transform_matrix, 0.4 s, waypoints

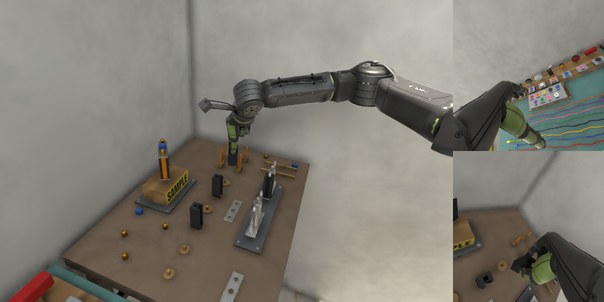R 467 -543 146, 0 0 -100, 26 -97 0, 9, tips 15 29 124, 15 62 125, 7 44 64, -10 42 57, -22 42 52. L 512 320 382, 0 0 -100, -100 0 0, 96, tips 15 12 123, 21 -106 124, 4 -106 125, -13 -107 122, -28 -104 102. Base. Camera 401 137 547, 11 -85 -52, -99 -14 3
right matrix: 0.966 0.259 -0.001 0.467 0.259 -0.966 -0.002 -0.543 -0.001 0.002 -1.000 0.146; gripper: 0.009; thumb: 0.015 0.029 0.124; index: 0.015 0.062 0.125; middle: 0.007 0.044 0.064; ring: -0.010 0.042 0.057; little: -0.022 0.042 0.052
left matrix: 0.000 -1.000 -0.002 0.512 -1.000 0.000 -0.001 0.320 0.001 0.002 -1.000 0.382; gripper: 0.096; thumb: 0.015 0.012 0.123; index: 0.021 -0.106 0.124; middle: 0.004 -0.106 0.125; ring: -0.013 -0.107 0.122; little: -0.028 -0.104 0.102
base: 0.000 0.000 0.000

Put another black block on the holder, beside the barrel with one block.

right matrix: 0.841 0.542 -0.001 0.438 0.542 -0.841 -0.004 -0.540 -0.003 0.003 -1.000 0.176; gripper: 0.000; thumb: 0.017 0.050 0.117; index: 0.019 0.042 0.118; middle: 0.007 0.045 0.063; little: -0.021 0.042 0.051
left matrix: 0.000 -1.000 -0.001 0.511 -1.000 0.000 -0.001 0.320 0.001 0.001 -1.000 0.382
